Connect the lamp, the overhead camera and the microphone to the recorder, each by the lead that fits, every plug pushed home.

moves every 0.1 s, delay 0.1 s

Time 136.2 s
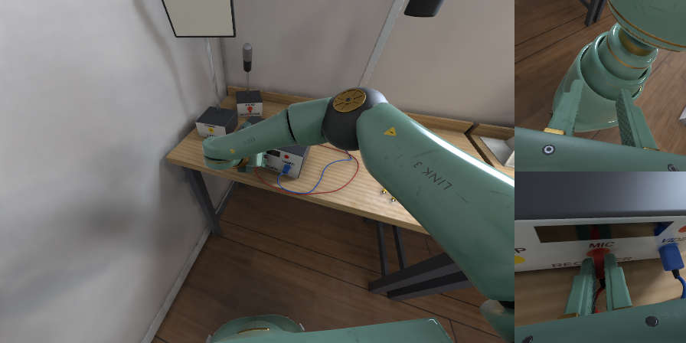C548 R503607359552567554585466460011e535534309 L420612223580559513526485405036e381521173 E495548

hold
R502500502501500500517
hold
hold
hold
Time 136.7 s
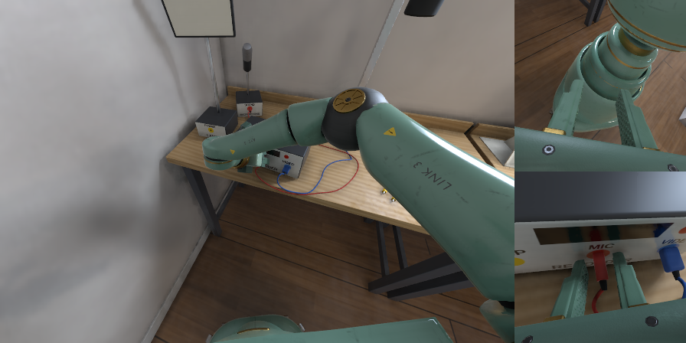C548 R503607359552566554585466460028e535534309 L420612223580559513526485405036e381521173 E495548

R497496496
R492490492
R487483487
R484478482
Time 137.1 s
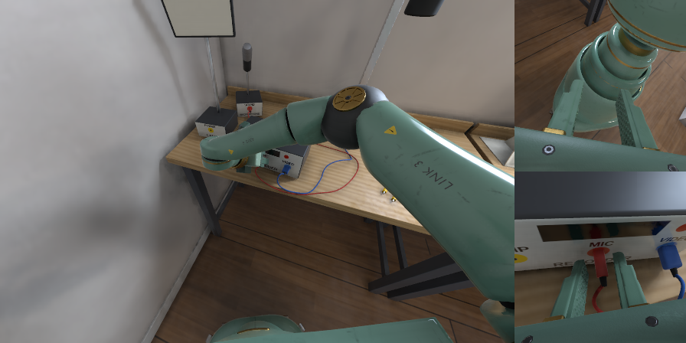C548 R502605358552566554585466460028e534533309 L420612223580559513526485405036e381521173 E495548

R482476480500500501500
R482477481500501503500
R485485484500502504500
R489496491500502504500
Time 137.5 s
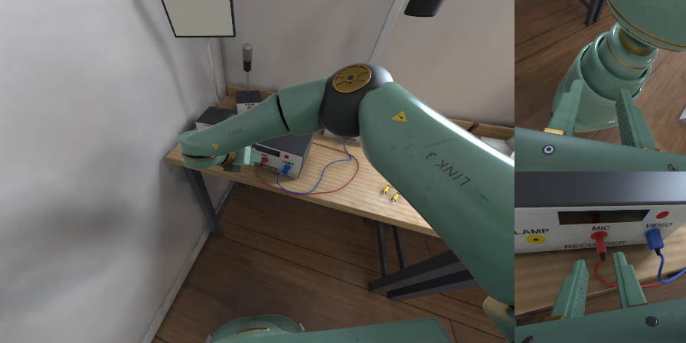C548 R494595350551567554586468460028e530525307 L420612223580559513526485405036e381521173 E495548

R494503496500502503500
hold
hold
hold
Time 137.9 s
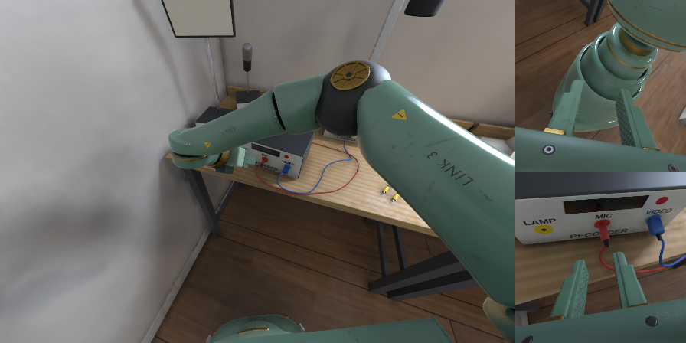C548 R491595347549569553586472457028e529525306 L420612223580559513526485405036e381521173 E495548

B499498497
B496491487
B491481473
B487471460
